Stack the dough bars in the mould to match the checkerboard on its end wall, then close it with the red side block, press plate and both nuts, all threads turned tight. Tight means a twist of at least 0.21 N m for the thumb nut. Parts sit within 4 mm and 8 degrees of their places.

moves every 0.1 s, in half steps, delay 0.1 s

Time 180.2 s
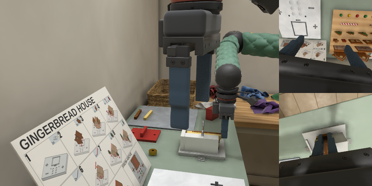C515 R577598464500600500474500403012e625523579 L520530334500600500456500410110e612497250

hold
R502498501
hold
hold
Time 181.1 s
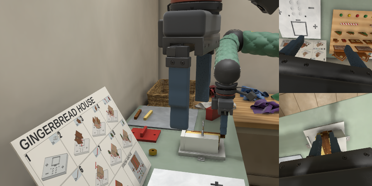C515 R576592465500600500471500404022e626519580 L520529334500600500456500410110e612497250

R484442522500532500500
R473460538500536500500
R457480555500540500500e518490514
R447498565500538500500
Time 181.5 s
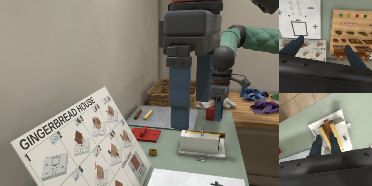C515 R571583472500600500448500415022e630514583 L520529334500600500456500410110e612497250

R441508571500538500500
R440512573501538503500
R440516575501538503500
R440516573500538500500e506510506
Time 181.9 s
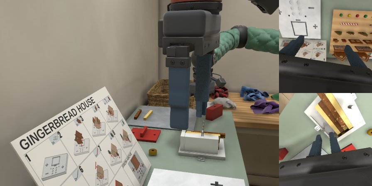C515 R558586486500600500427500432022e634517587 L520529334500600500456500410110e612497250

R440516575500538500500
R440514575501538503500
R440516573501538503500
R440516573500538500500
